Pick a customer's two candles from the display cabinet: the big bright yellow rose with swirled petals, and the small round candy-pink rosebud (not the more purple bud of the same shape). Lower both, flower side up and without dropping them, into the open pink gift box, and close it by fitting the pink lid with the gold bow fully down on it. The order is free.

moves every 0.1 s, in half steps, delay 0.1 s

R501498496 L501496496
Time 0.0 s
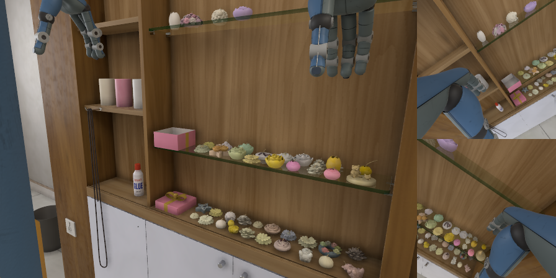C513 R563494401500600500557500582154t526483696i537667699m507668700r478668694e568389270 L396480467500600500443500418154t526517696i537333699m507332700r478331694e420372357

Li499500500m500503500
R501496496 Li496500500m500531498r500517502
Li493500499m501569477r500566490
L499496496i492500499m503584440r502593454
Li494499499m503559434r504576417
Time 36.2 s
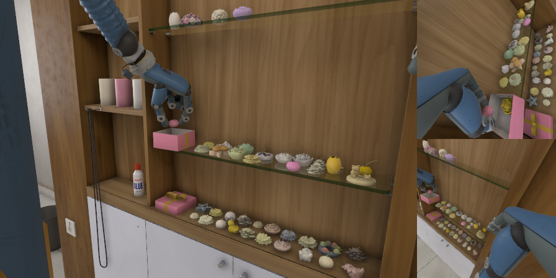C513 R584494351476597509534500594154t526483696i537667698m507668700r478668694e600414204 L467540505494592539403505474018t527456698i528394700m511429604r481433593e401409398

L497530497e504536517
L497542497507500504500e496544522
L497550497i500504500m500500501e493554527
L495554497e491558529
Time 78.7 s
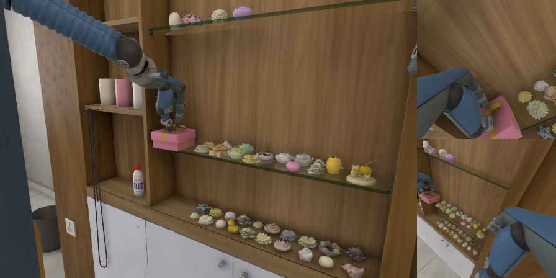C513 R584494350476597509534500594154t526483696i537667698m507668700r478668694e600414204 L467541501505596528456528415010t526452696i529400699m511431611r482435598e358438409

L498498500t500508503i499493501
L498494500t500509502m500500504
L498488500t500509502m500500504
L497472497m500499503
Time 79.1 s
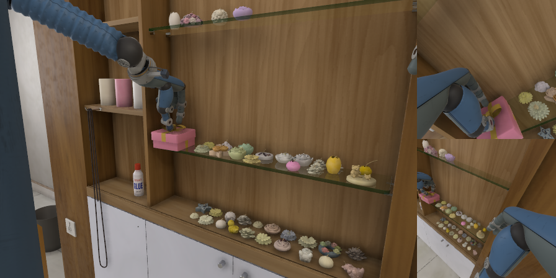C513 R584494351476597509534500594154t526483696i537667698m507668700r478668694e600414204 L467540501505596529456528415017t526455698i528393700m511431617r482435606e358438409

L495454495m500499502
L485442471t500501500
L467442442t500497499e458478485
L452448415t500496499e433484479
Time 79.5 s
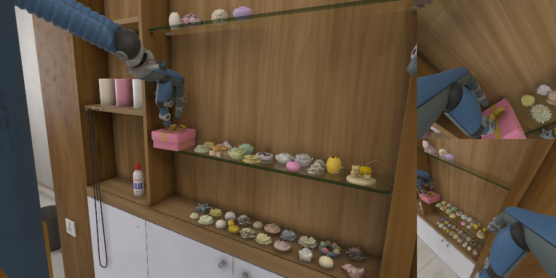C513 R584494351476597509534500594154t526483696i537667698m507668700r478668694e600414204 L466533500506595529456529415024t526461699i528393700m511430619r482435606e356434407

L441454400e420490473
L440460398e423494472
L442466403
L453474420
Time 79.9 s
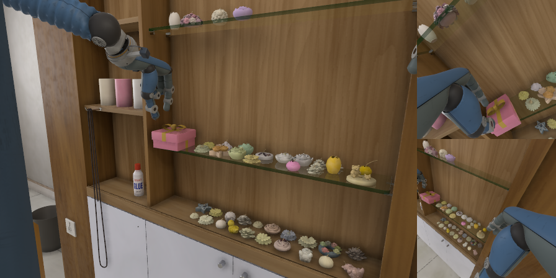C513 R584494350475597509534500594154t526483696i537667698m507668700r478668694e600415203 L457526484507595531457531415020t526458698i528393700m511430619r482435606e340433402

L464480439
L479488462
hold
hold
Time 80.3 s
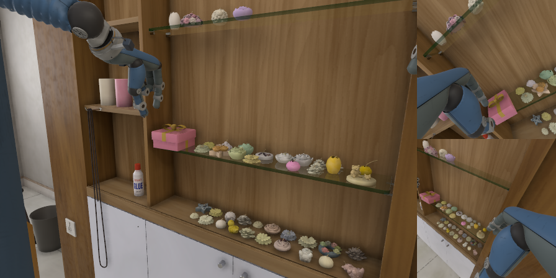C513 R584494351476597509534500594154t526483696i537667698m507668700r478668694e600414204 L452523474506595530456530415020t526458698i528393700m511430619r482435606e330433398

hold
hold
hold
hold
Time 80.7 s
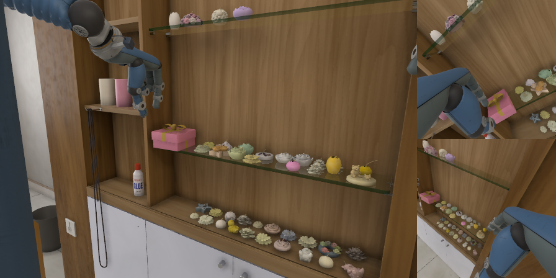C513 R584494351476597509534500594154t526483696i537667698m507668700r478668694e600414204 L451523474505596529456528415020t526458698i528393700m511430619r482435606e330432398

hold
hold
hold
hold
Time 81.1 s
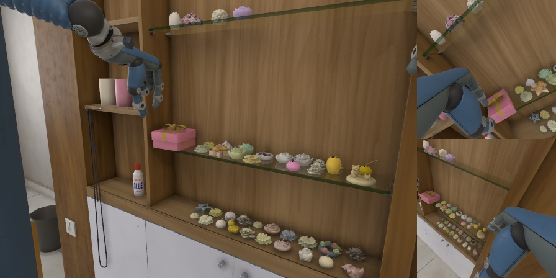C513 R584494351476597509534500594154t526483696i537667698m507668700r478668694e600414204 L451523474505596529456528415020t526458698i528393700m511430619r482435606e330432398

hold
hold
hold
hold
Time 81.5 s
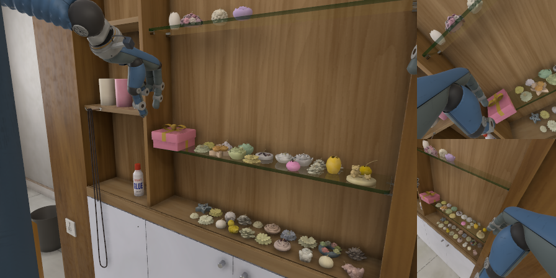C513 R584494351476597509534500594154t526483696i537667698m507668700r478668694e600414204 L451523474505596529456528415020t526458698i528393700m511430619r482435606e330432398

done
